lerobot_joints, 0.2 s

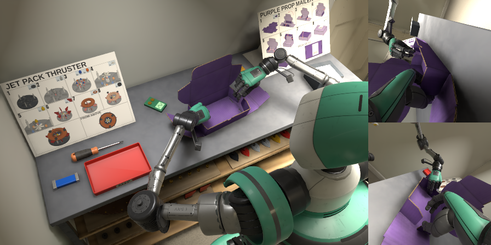R joints 68 43 -57 80 117 -70 -77, 547 -111 70, 11 33 -94, -13 94 32, 26, tips 15 26 124, 24 67 125, 6 67 125, -10 40 66, -21 39 60. L joints 54 53 -57 110 68 -43 -51, 546 104 25, 58 0 -81, -5 100 -4, 0, tips 14 -41 124, 22 -53 125, 5 -52 125, -10 -43 56, -22 -42 51. Torso joints 238. Base. Camera -149 503 1035, 55 -27 -79, -43 -90 1
{"right_j1.pos": 67.7, "right_j2.pos": 43.5, "right_j3.pos": -57.1, "right_j4.pos": 79.5, "right_j5.pos": 117.3, "right_j6.pos": -70.4, "right_j7.pos": -77.4, "right_grip.pos": 27, "right_thumb_x.pos": 15.3, "right_thumb_y.pos": 25.8, "right_thumb_z.pos": 124.5, "right_index_x.pos": 23.9, "right_index_y.pos": 67.3, "right_index_z.pos": 125.2, "right_middle_x.pos": 6.3, "right_middle_y.pos": 66.9, "right_middle_z.pos": 125.4, "right_ring_x.pos": -9.8, "right_ring_y.pos": 40.2, "right_ring_z.pos": 66.0, "right_little_x.pos": -21.2, "right_little_y.pos": 39.2, "right_little_z.pos": 59.9, "left_j1.pos": 54.4, "left_j2.pos": 52.6, "left_j3.pos": -57.1, "left_j4.pos": 109.5, "left_j5.pos": 67.9, "left_j6.pos": -43.3, "left_j7.pos": -51.0, "left_grip.pos": 0, "left_thumb_x.pos": 14.1, "left_thumb_y.pos": -40.7, "left_thumb_z.pos": 123.8, "left_index_x.pos": 22.0, "left_index_y.pos": -53.1, "left_index_z.pos": 124.8, "left_middle_x.pos": 5.5, "left_middle_y.pos": -52.4, "left_middle_z.pos": 124.8, "left_ring_x.pos": -10.2, "left_ring_y.pos": -43.2, "left_ring_z.pos": 55.9, "left_little_x.pos": -21.9, "left_little_y.pos": -41.8, "left_little_z.pos": 51.3, "t1.pos": 238.0, "forward.pos": 0.0, "left.pos": 0.0, "turn_left.pos": 0.0}

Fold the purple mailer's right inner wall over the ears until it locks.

{"right_j1.pos": 71.4, "right_j2.pos": 43.2, "right_j3.pos": -62.5, "right_j4.pos": 83.3, "right_j5.pos": 106.4, "right_j6.pos": -69.1, "right_j7.pos": -69.2, "right_grip.pos": 27, "right_thumb_x.pos": 15.4, "right_thumb_y.pos": 25.9, "right_thumb_z.pos": 124.5, "right_index_x.pos": 23.9, "right_index_y.pos": 67.2, "right_index_z.pos": 125.2, "right_middle_x.pos": 6.3, "right_middle_y.pos": 67.1, "right_middle_z.pos": 125.4, "right_ring_x.pos": -10.5, "right_ring_y.pos": 40.1, "right_ring_z.pos": 65.7, "right_little_x.pos": -20.9, "right_little_y.pos": 39.2, "right_little_z.pos": 60.0, "left_j1.pos": 54.3, "left_j2.pos": 52.3, "left_j3.pos": -57.3, "left_j4.pos": 109.0, "left_j5.pos": 68.1, "left_j6.pos": -43.3, "left_j7.pos": -51.4, "left_grip.pos": 0, "left_thumb_x.pos": 21.7, "left_thumb_y.pos": -66.8, "left_thumb_z.pos": 111.6, "left_index_x.pos": 20.0, "left_index_y.pos": -39.5, "left_index_z.pos": 118.6, "left_middle_x.pos": 5.1, "left_middle_y.pos": -39.4, "left_middle_z.pos": 117.0, "left_ring_x.pos": -10.4, "left_ring_y.pos": -42.9, "left_ring_z.pos": 55.2, "left_little_x.pos": -21.2, "left_little_y.pos": -41.0, "left_little_z.pos": 52.1, "t1.pos": 237.8, "forward.pos": 0.0, "left.pos": 0.0, "turn_left.pos": 0.0}
